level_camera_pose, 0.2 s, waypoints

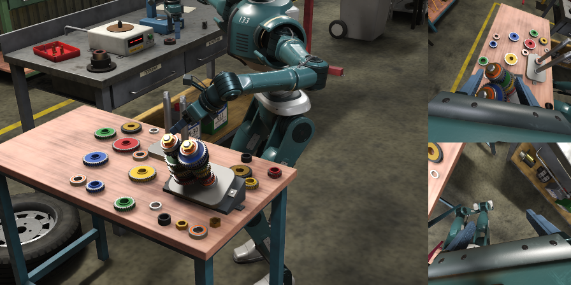R -185 683 2315, 1 100 0, -32 0 95, 110. L -107 696 1444, -62 69 37, 50 -1 86, 69. Base. Camera 985, -1 46 89, 100 2 0
R454671829501600500468500595110 L473674611438569537550499586069 B500500500

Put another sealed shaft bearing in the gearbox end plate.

R454671829500600500468500595110 L478674593430569516522499598069 B499500500
